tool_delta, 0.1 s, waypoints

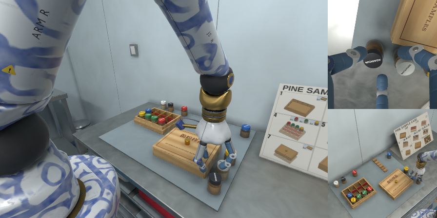R 123 332 359, 2 100 1, 78 -2 63, 49, tips 0 -33 146, 28 17 146, -28 16 147. Base. Camera 1282, -2 39 92, 100 5 0

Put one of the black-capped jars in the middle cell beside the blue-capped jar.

R464491517501499511501t500499500i500500500m500500500 B500500500
